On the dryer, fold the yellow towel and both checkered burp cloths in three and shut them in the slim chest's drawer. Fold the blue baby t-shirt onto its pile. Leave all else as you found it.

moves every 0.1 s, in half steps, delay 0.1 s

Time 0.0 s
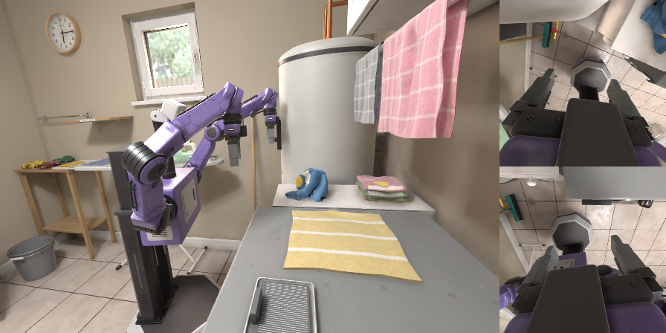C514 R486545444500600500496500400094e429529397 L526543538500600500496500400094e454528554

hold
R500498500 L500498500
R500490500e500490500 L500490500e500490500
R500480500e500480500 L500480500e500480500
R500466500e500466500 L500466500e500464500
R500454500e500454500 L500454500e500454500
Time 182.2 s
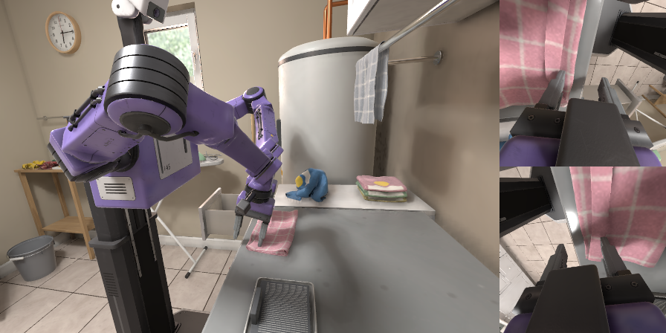C514 R493589391476597506594525477060e469493327 L499587423475597507406474523060e508492493

R501496496 L498518477
R503496488 L500516487
R508496479
R510498472
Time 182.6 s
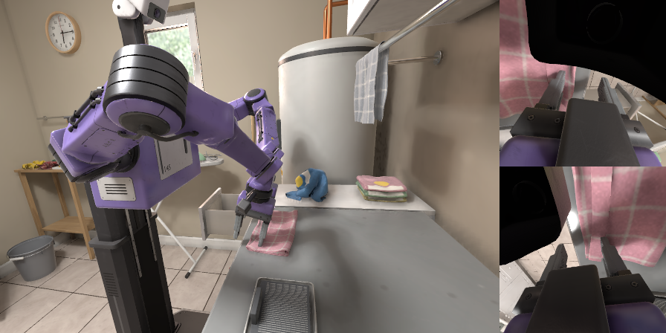C514 R494588390475597506594526478060e468493326 L499589421475597506406474523059e509494490

R511498470
R509500476
L500506500
hold
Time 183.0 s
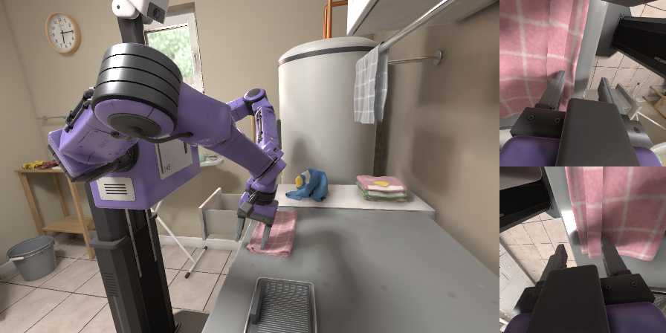C514 R495588386475597506594526478060e466493324 L499589421475597506406475523059e509494490

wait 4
R502500499
hold
hold
hold
R498502499
R492502500
R485502502
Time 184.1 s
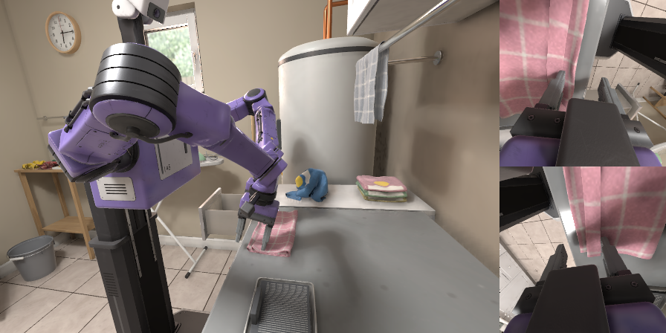C514 R495588386475597506594526478060e466493324 L499589421476597506406475523059e509494490

R479502502
R474500503
R472498502
R472496502
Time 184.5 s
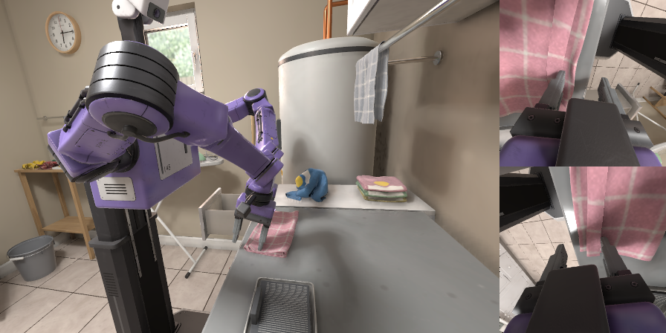C514 R492588386475597506594525478060e465492323 L499589421476597506406475523059e509494490

R472496502
R472494502e490498491
R474494503
R476494503
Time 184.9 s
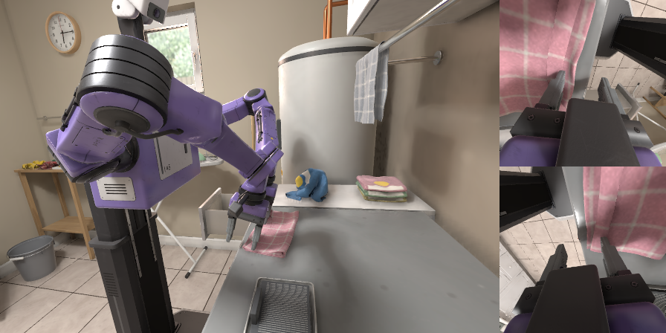C514 R488587387475597506594526477060e464491322 L499589421476597506406475523059e509494490

R480496503
hold
hold
hold
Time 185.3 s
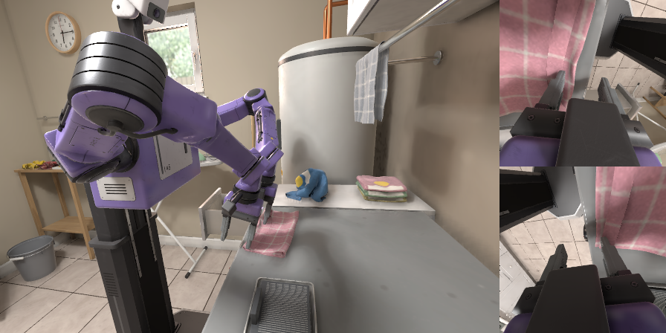C514 R485587387475597506594525478060e463490321 L499589421476597506406475523059e509494490

R500500500
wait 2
R509494498500500500494
R518488497500500500478
R533486493
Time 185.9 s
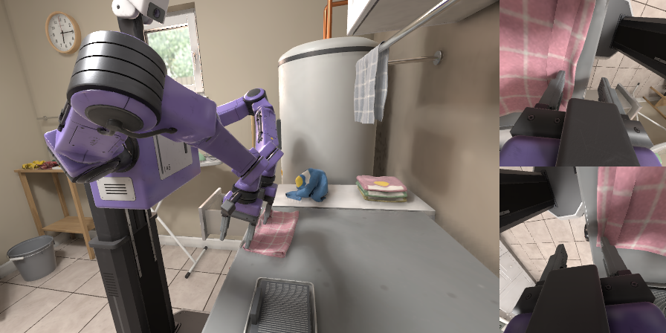C514 R485586387475597506594526478040e463490321 L499589421476597506406475523059e509494490

R551488490500500500482
R567494486
R580500484500500500486e523518515
R582504484e525522515
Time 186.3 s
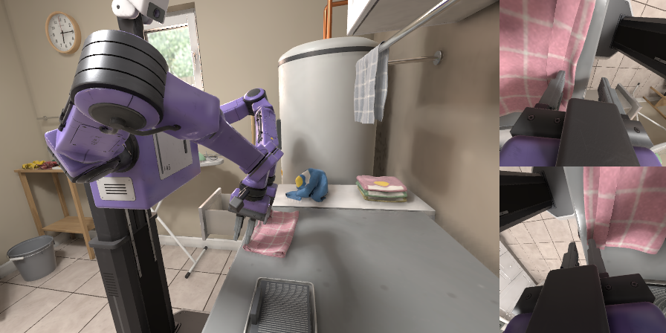C514 R492585386475597506594526478006e464491323 L499589421476597506406475523059e509494490

R579508487500500500495
R567516490
R556526493
R543534496
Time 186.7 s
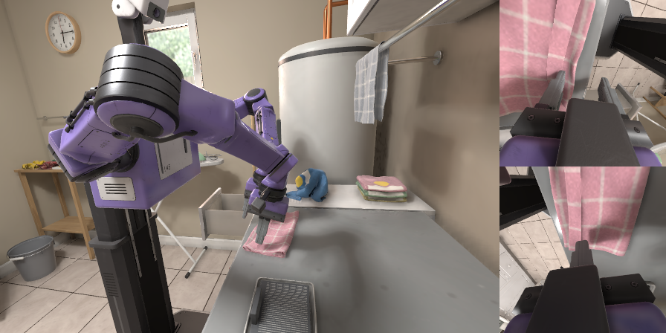C514 R505586384475597506594526477000e469494326 L499589421476597506406475523059e509494490

R532536497 L500502500
R521528498 L499486502
L500468506
L503450511
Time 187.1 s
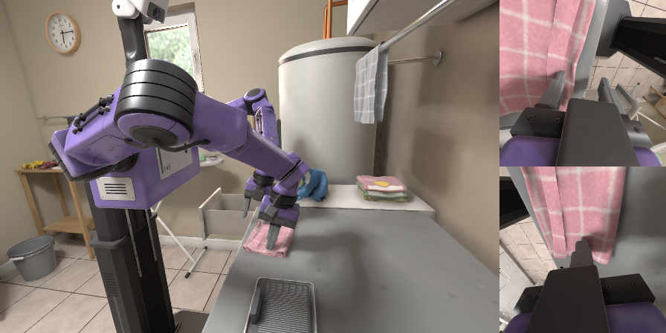C514 R508591383474596506594526478000e471497328 L499588421475597506406474523060e509493490

L508442521
L522446538e487480550
L534454554
L543468560
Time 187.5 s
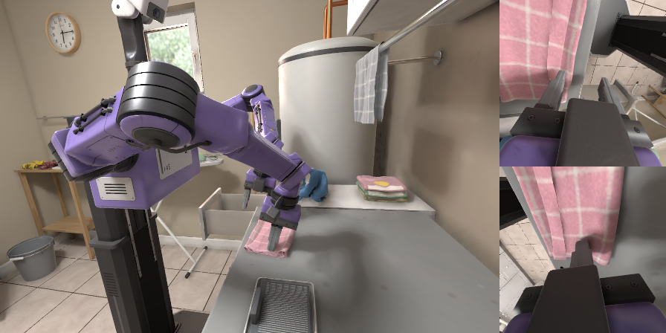C514 R509591383475597506594526477000e471497328 L500580424475597506406474523060e506489497

L540478557
L530490542
hold
hold
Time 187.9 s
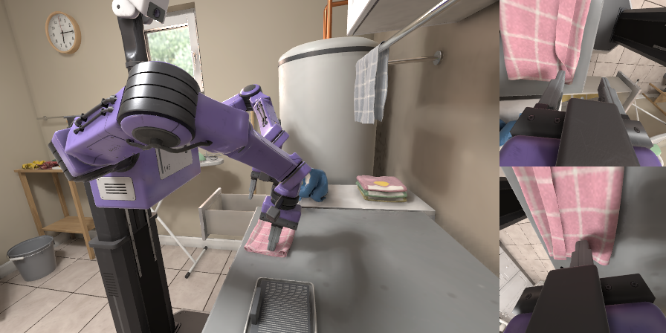C514 R509591383475597506594526477000e471497328 L506576433475597506406474523060e505488504

L503500503
hold
hold
L502500501497500495500
L504502499497500489496
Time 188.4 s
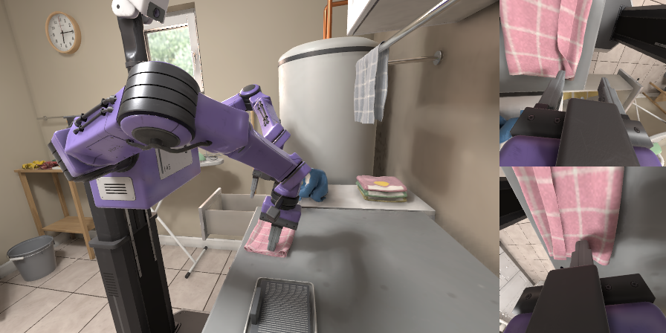C514 R509591383475597506594526477000e471497328 L506576433475597506406474523060e505488504

L506502502494500477500
L508504502492500469495
L510504503490500464500
L510506503490500462497e484480518
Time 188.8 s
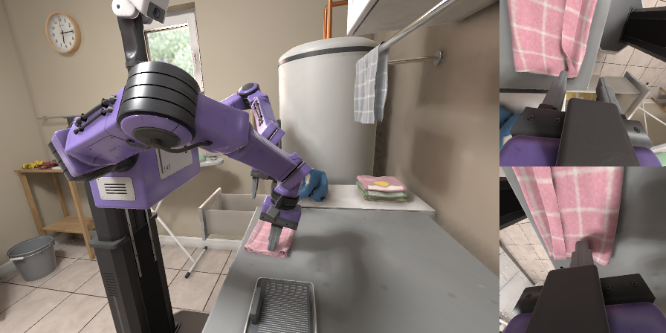C514 R509591383475597506594526477000e471497328 L507577433488599503404488524052e503486507

L512508503491500460500e486480513
L510510501491500460497e487480509
L511510499491500460500e487478500
L509512498490500462500e489478495
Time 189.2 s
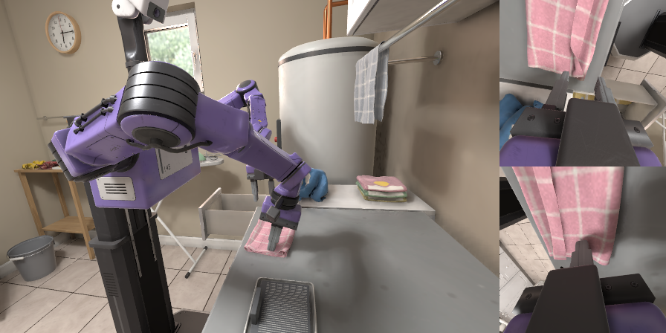C514 R509591383475597506594526477000e471497328 L508578434509600498403509523046e501483508

L509514498491500466500e494484492
L507518498493500475500
L504528499
L502536499
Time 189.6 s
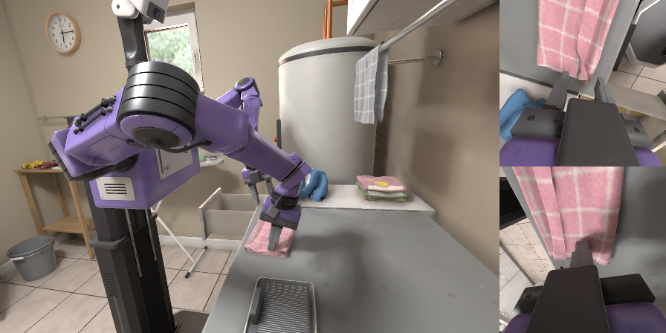C514 R509591383475597506594526477000e471497328 L509581434524597494406524523046e500481507

L500538500
L502534501
L500524500
hold
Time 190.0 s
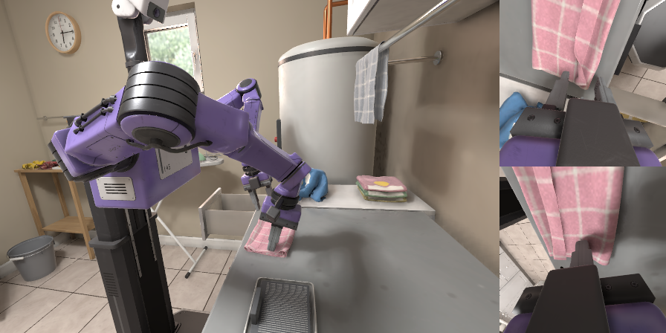C514 R509591383475597506594526477000e471497328 L509586434525597494406525523046e502483504

hold
hold
hold
L502502499500500500490
L504502499500500500481
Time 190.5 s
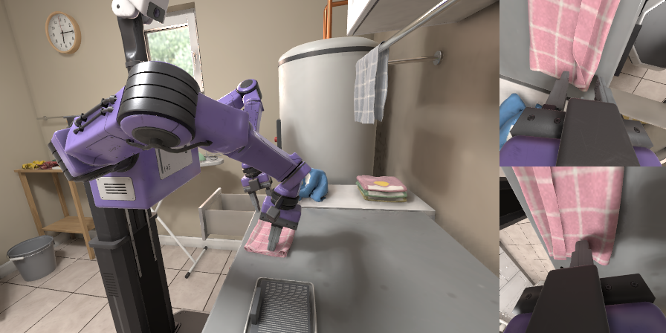C514 R509591383475597506594526477000e471497328 L509587434525597494406525523046e502483504

hold
L506504500500500500490
hold
L507504498500500500492
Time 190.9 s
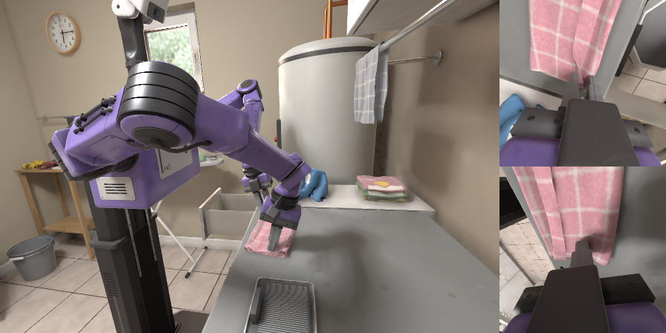C514 R509591383475597506594526477000e471497328 L510587434525597494406526523017e502484504

L505504497
L505504497500500500495
L504504499
L504504499
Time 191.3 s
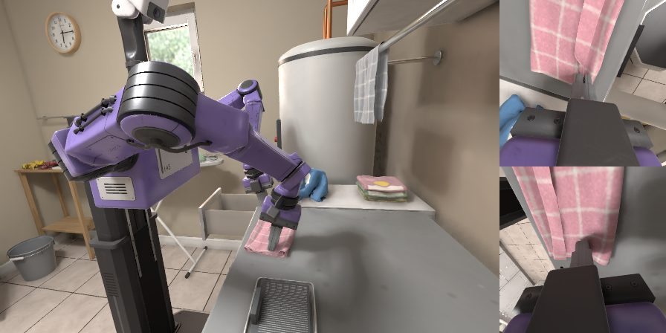C514 R509591383475597506594526477000e471497328 L510587433525597494406525523002e503484504

L504504499
hold
hold
hold
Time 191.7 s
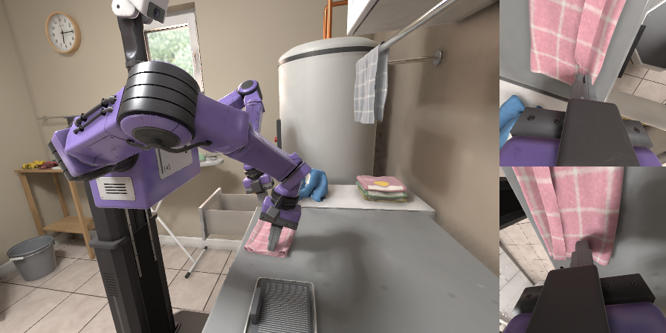C514 R509591383475597506594526477000e471497328 L511588433525597494406526523002e503484503

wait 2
L500494500499500496500
L498486499497500489500
L498474499495500480500e489482503
L496464499493500473500
L499458496493500473500
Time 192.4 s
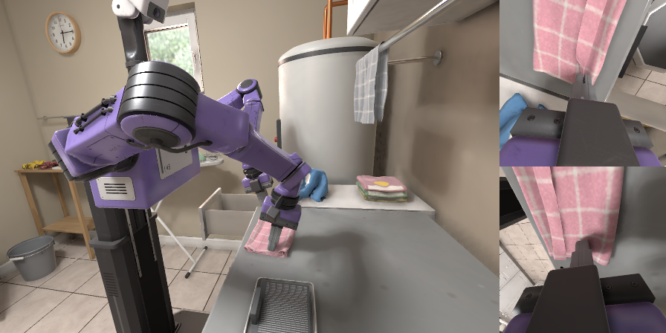C514 R509591383475597506594526477000e471497328 L511585433532594492408533522002e502482504

L504456495493500475500
L509456492494500477500
L514458489495500482500
L517464490496500484500
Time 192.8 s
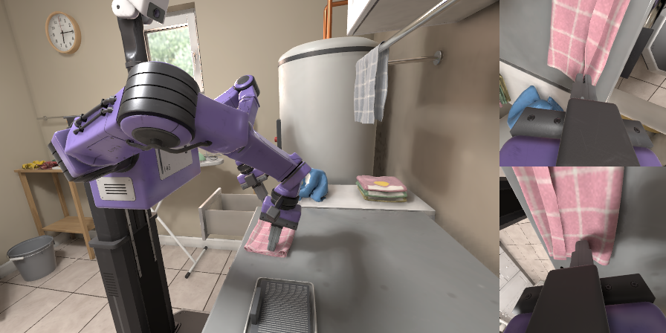C514 R509591383475597506594526477000e471497328 L511578432544589489413545521002e499478504

L515472490497500489500
L512482493
hold
L505496497501500498500
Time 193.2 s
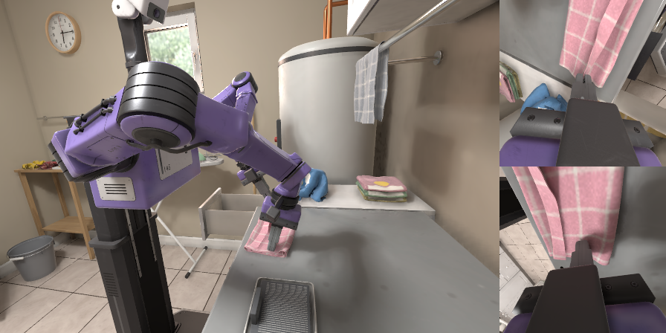C514 R509591383475597506594526477000e471497328 L513575431548587488416550520002e498476503

hold
hold
hold
L500500500
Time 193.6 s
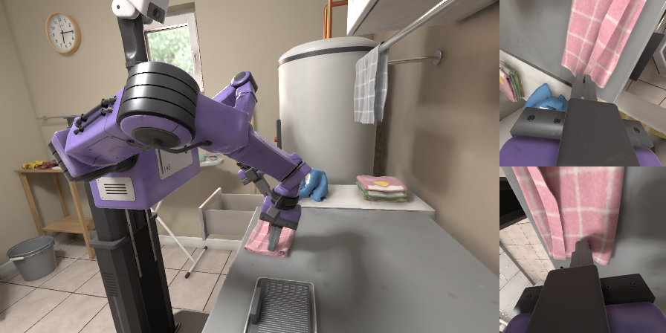C514 R509591383475597506594526477000e471497328 L513575431548587488416550520002e497475503

R500504500500500500510
R499498502502500499508
R498492506506500500506
R495482517511500499500
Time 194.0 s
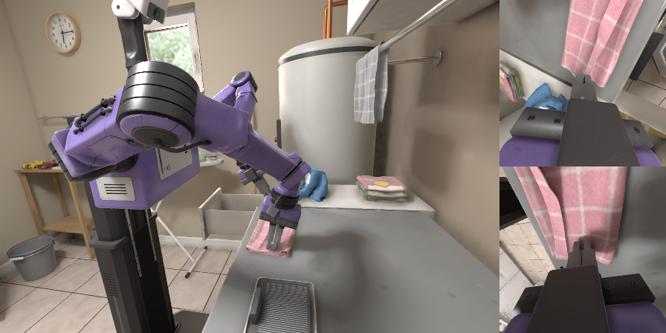C514 R509590384475597506594526478006e471497328 L513575431548587488416550520002e497475503

R495474532517500499524
R495474555525500501500
R495476576530498505511e507524498
R494482584531498507500
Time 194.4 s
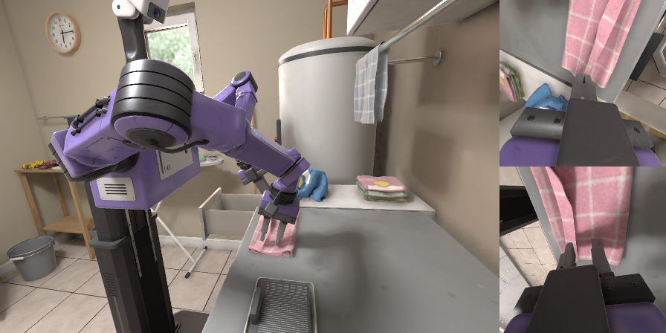C514 R508587390475595516594528481041e470497326 L513574431548587488416550520002e497475503

R494488584529498506500
R494498571524500503500
R490506557518500501504
R490512541
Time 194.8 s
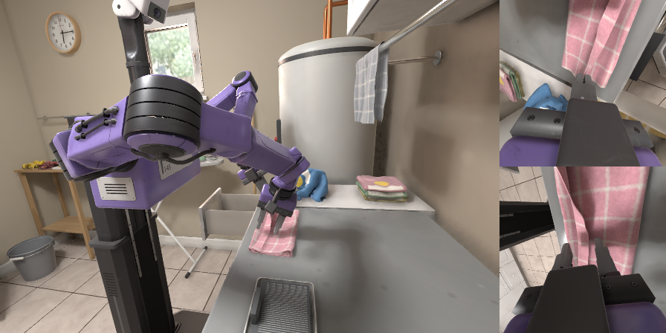C514 R507586402472591529593533486045e472501327 L513575431548587488416550520002e497475503

R490514528
R494510515504500499500
R496506507
hold
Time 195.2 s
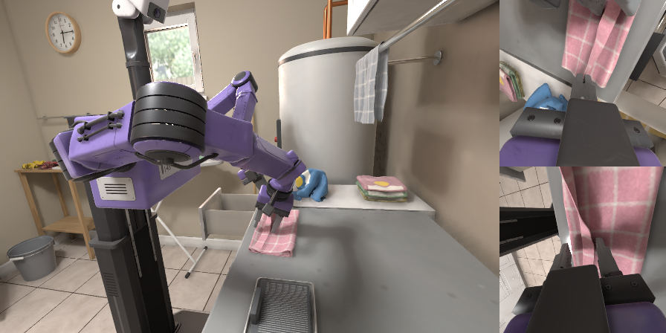C514 R506587405472591531593533487045e473503328 L513575431548587488416550520002e497475503

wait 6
R498500501
hold
hold
R500500500
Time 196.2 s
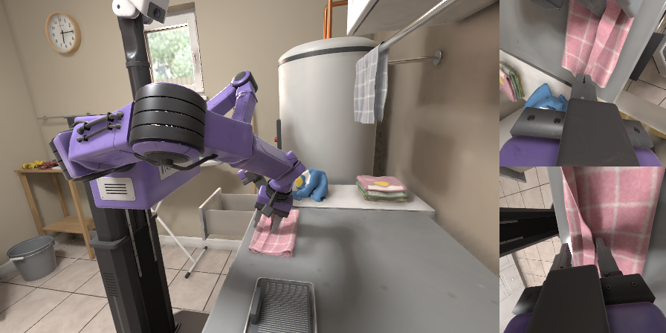C514 R505587405472591532593533487045e473503328 L513575431548587488416550520002e497475503

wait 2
R502500509
R501500517
R499500527
R495500532
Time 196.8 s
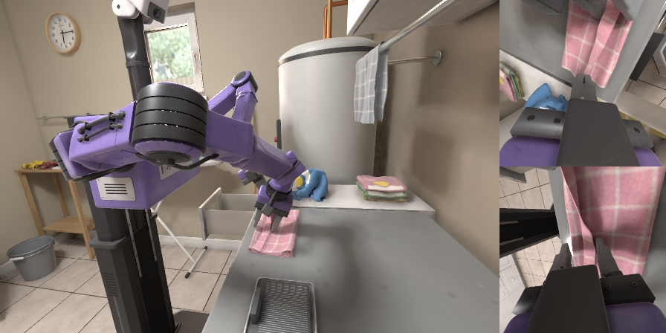C514 R506587407472591532593533487045e474503329 L513575431548587488416550520002e497475503

R483500530
R472500523e501498502
R467500505498500501500e495496494
R468500487496500501500e489492486
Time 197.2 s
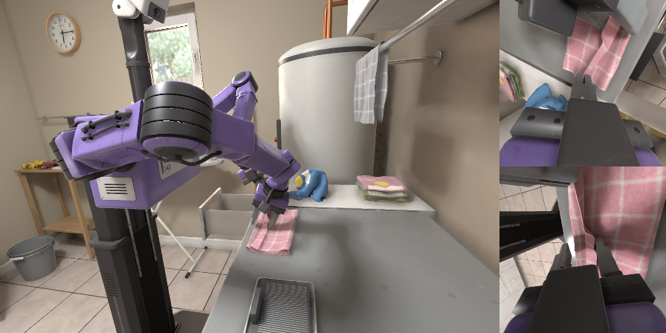C514 R503587411472591532593533487045e474502331 L513575431548587488416550520002e497475503

R473502471491500502500e486488483
R476502462491500502500
R479502458491500504500
R481502457491500504500
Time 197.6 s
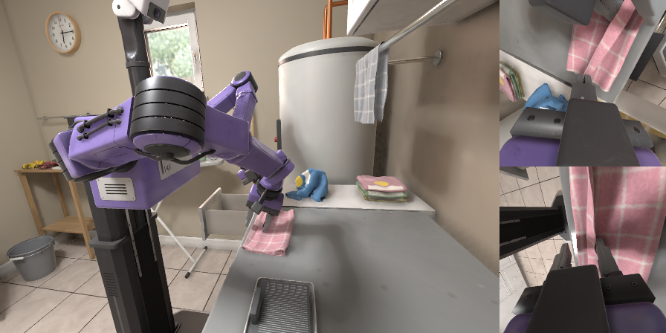C514 R498588405471592527593533485045e472501328 L513575431548587488416550520002e497475503

R484502462
R489502468493500502500
hold
hold
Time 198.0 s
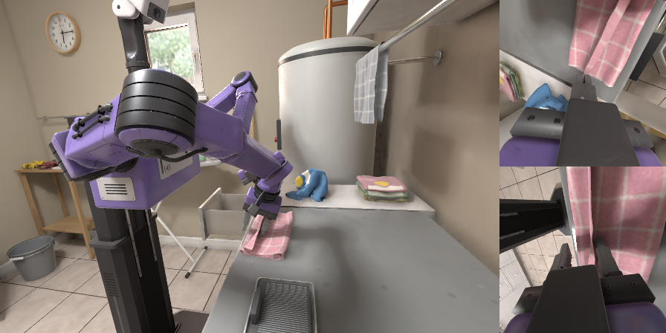C514 R497588401471592525593534484045e470499326 L513575431548587488416550520002e497475503

R497500495
hold
hold
hold
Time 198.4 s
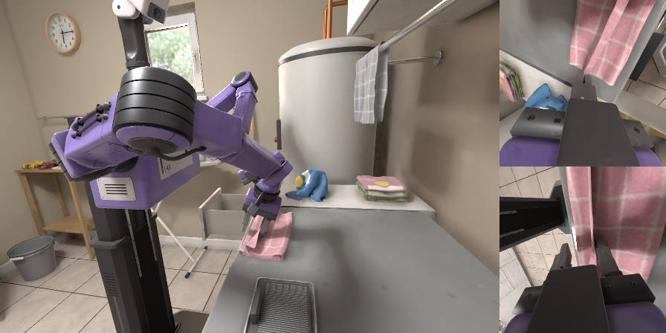C514 R497588400471592524593534484045e470499326 L513575431548587488416550520002e497475503

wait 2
R498500493498500501500
R494500486496500501500
R488500476493500502500
R485500466491500502500
R480500461487500502500
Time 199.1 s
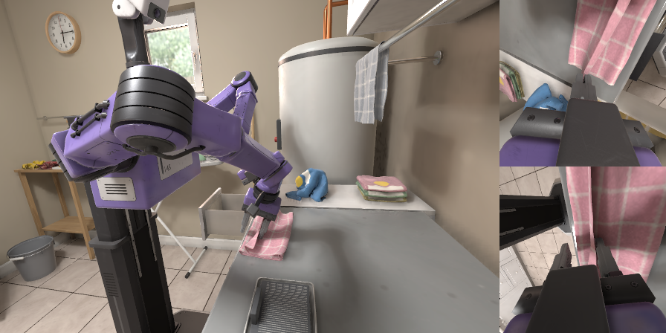C514 R496588398470593522593534483045e469498325 L513575431548587488416550520002e497475503

R479500458485500502500e486484490
R477500458481500501500e488482492
R479500457481500501500
R481500463482500499500
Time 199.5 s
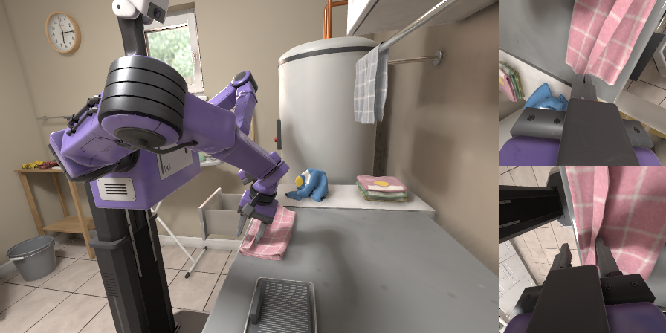C514 R493588392470594515592533480045e467495323 L513575431548587488416550520002e497475503

R486500469485500500500
R489500480490500499500
hold
hold
